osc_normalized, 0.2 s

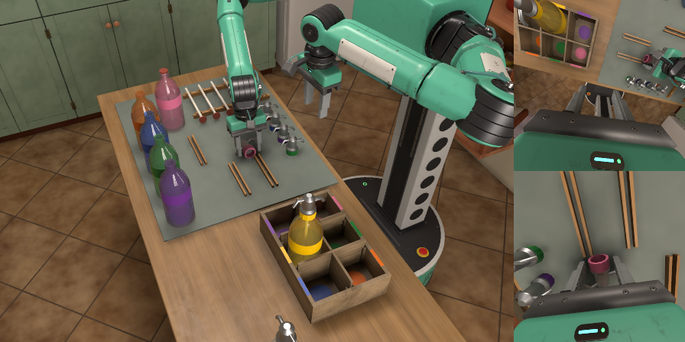R 557 -34 35, 1 13 -99, 100 -5 0, 52. L 479 201 340, 0 -1 -100, 7 -100 1, 50. Base. Camera 979 984 1055, -28 -64 -71, -91 42 -2

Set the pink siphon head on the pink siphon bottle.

[0.001, 0.002, -0.029, 0.000, 0.000, 0.000, 0.06, 0.000, 0.000, 0.000, 0.000, 0.000, 0.000, 0.09, 0.000, 0.000, 0.000]
